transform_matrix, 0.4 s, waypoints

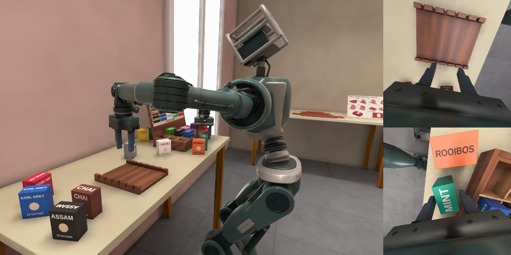R 344 -164 73, 0 1 -100, 90 44 0, 57. L 451 377 152, 1 -1 -100, -100 8 -1, 51. Base. Camera -94 975 405, 40 -89 -22, -91 -42 2
right matrix: -0.443 0.896 -0.001 0.344 0.896 0.443 0.010 -0.164 0.009 0.004 -1.000 0.073; gripper: 0.057
left matrix: -0.082 -0.997 0.009 0.451 -0.997 0.082 -0.010 0.377 0.009 -0.010 -1.000 0.152; gripper: 0.051
base: 0.000 0.000 0.000

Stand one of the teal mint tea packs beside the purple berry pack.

right matrix: -0.432 0.902 -0.002 0.344 0.902 0.432 0.001 -0.164 0.002 -0.001 -1.000 0.075; gripper: 0.042
left matrix: -0.082 -0.997 0.009 0.451 -0.997 0.082 -0.010 0.377 0.009 -0.009 -1.000 0.151
base: -0.001 -0.001 0.001
